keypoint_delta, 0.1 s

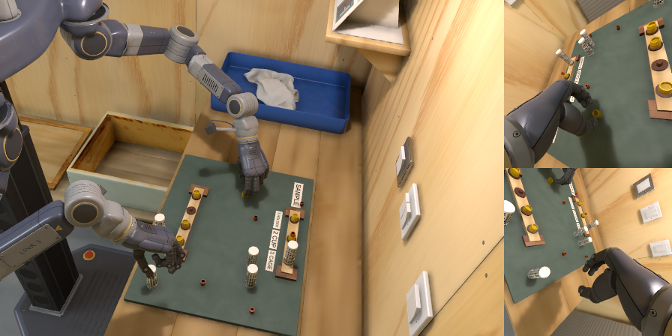R -117 831 503, 13 94 -30, 92 0 39, 29, tips 15 25 125, 24 69 125, 6 69 125, -10 40 66, -21 39 59. L 73 939 857, 0 100 0, -38 0 93, 29, tips 15 -25 124, 24 -69 125, 6 -69 125, -10 -40 66, -21 -39 60. Base. Camera 996, 7 71 70, 100 -10 0

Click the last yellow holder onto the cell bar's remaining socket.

R500500500504500502496500498t500500500i500500500m500500500r500500500l500500500 L500509500t500501500i500500500m500500500r500501499l500500500 B500500500
